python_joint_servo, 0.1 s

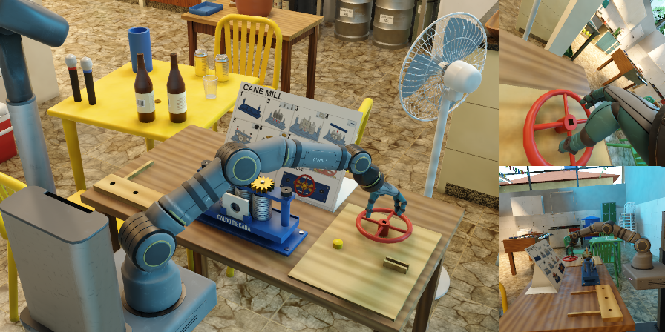R joints 25 54 -16 54 8 37 9, 595 -353 71, 0 0 -100, 72 -70 -1, 72, tips 13 -3 104, 18 82 106, 3 82 105. Torso joints 474. Base. Camera -652 -720 985, 72 46 -52, 53 -85 0
arm.servo_j([0.431, 0.942, -0.283, 0.940, 0.135, 0.652, 0.165])
arm.gripper.move(0.072)
arm.move_thumb(0.013, -0.003, 0.104)
arm.move_index(0.018, 0.082, 0.106)
arm.move_middle(0.003, 0.082, 0.105)
torso.move(0.474)
base.move(0.000, 0.000, 0.000)

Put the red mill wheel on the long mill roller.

arm.servo_j([0.430, 0.981, -0.296, 0.912, 0.134, 0.640, 0.192])
arm.move_thumb(0.013, -0.003, 0.105)
arm.move_index(0.018, 0.082, 0.105)
